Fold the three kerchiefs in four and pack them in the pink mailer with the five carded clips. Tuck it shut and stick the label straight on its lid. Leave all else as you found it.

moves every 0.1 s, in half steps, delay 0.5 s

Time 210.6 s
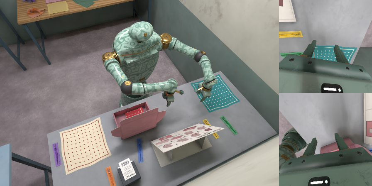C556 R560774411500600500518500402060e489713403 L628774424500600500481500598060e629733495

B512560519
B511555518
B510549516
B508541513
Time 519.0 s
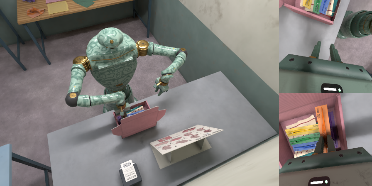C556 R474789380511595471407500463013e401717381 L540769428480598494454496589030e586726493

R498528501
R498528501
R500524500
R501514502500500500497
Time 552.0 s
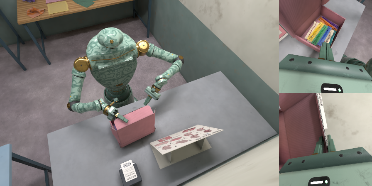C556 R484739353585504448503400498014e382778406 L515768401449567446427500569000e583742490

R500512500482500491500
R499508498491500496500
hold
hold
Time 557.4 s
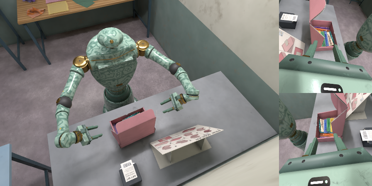C556 R440747342569558544554500416053e381734383 L543745382419557484481500598053e571732459

R500500500 B517495510
B518495511
B519495512
B518495511
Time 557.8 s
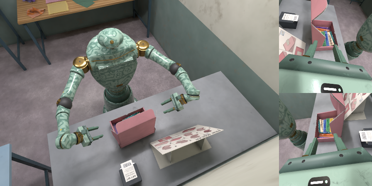C556 R442747340568558545555500417053e382734381 L544745381420557484480500598053e572732458

B517495510
B514496508
B510497506
B506499504
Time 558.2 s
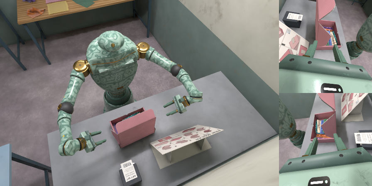C556 R447747332567558547558500418053e386734373 L548745376420557481477500597053e574732455

hold
hold
hold
hold
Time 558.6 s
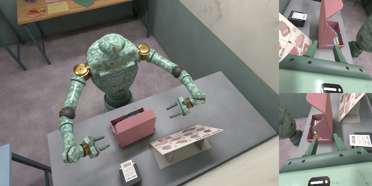C556 R453747325565558549560500420053e390734364 L553745372421557479474500597053e576732451

hold
hold
R514518518497500499500 L477522499497500499500e496530502
R528536533496502497500 L455542496495502498500e494550505
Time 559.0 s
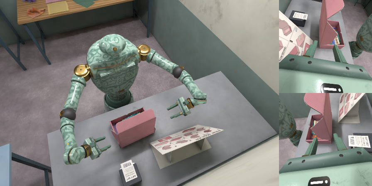C556 R454747325565558549560500420053e392734362 L553745372421557479474500597053e576732451

R533540537495502496500 L445548494494502497500
R531532534495502496500 L448538491494502497500
R529520530494500497500 L452524489495504498500
R526510525 L454512490495506498500
R524502519497496499500 L456504489496506497500
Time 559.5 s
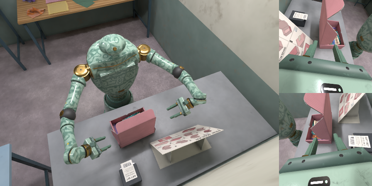C556 R456749327565558549560499420053e390739363 L550748372421557478474501597053e576737451

R523500518497492499500 L458502488499508498500
R521500519497488499500 L459502490499512498500
R518502522496486497500 L459502494496514497500
R515502528492486497500 L457502500491514496500
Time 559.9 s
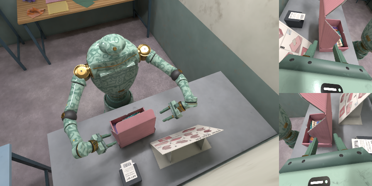C556 R462755333567558546560495420053e389746365 L541755370422558478476505597053e574742451

R512502532489486497500 L461502507490514494500
R507502521492490497500 L474502507493508495500
hold
R501500502
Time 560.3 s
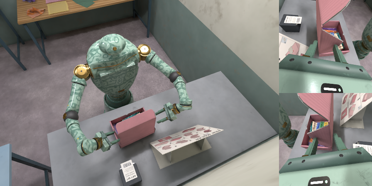C556 R467756337564559549565493424053e392747365 L531756367421559483484507598053e570743446

hold
hold
hold
hold
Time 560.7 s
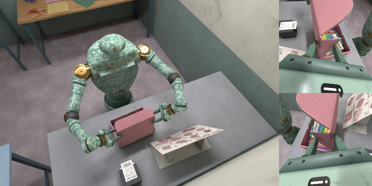C556 R469756342561561551571487430053e392748365 L525757368422561486492513599053e569744445

hold
hold
hold
hold
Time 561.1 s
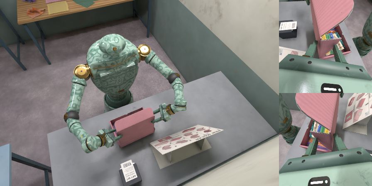C556 R469756342561561551571487430053e392748365 L525757368422561486492513599053e569744445

hold
hold
hold
hold
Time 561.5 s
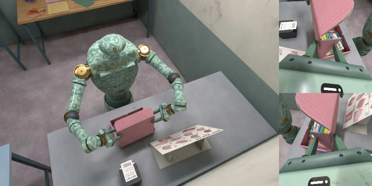C556 R469756342561561551571487430053e392748365 L525757368422561486492513599053e569744445

hold
R494506514488500495500 L491504514488502495500
R487512527476498488500 L485510528477504490500
R483514536472496485500e456544525 L483514536470504486500
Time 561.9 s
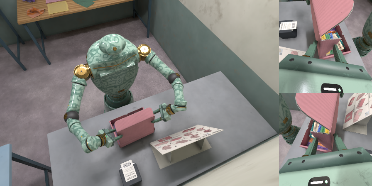C556 R469756342561561551571487430053e392748365 L525757368422561486492513599053e569744445

R483514533472494485500 L483516533471506488500
R485520532473492487500 L484520531471506488500
R487522531473492487500 L483522529471506488500
R487524531472494485500 L484524531471506488500
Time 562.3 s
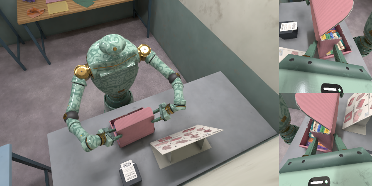C556 R469757343562562547570482431053e391749366 L524757370423562483493518598053e570745446

R486526530472496485497 L483526529471506488500
R488530529472496485496 L485530528473506487500
R489528526476494488500 L486528525474506489500
R493518517485496492503 L491518514483504493500
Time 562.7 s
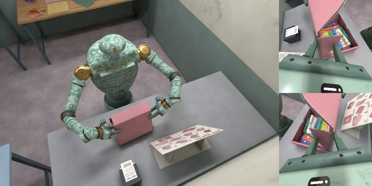C556 R465761350567565537571461441053e381757371 L521761376429564472500539592053e573753456

R498508505 L496508505
hold
R502500499500500500497
R500500500500500500500
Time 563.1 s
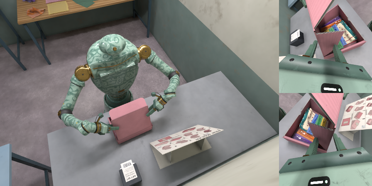C556 R462767357573564525567441455049e371765381 L518767383434564461509559580053e574762467

hold
hold
hold
hold
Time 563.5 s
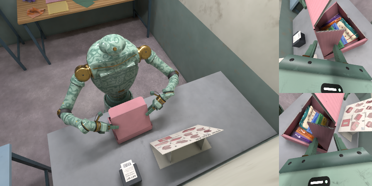C556 R462768358573563524567439457050e369766382 L517768384434563459510561579053e573763468

R495508512500500500503 L493508508
R487516523e486514521 L487516518
R482522527497498499500 L482522523499500498500
R483524524495498498497 L482522523494500497500
R487526523487496496500 L486524521486504491500
R490528519476494492500 L487526518477506487500
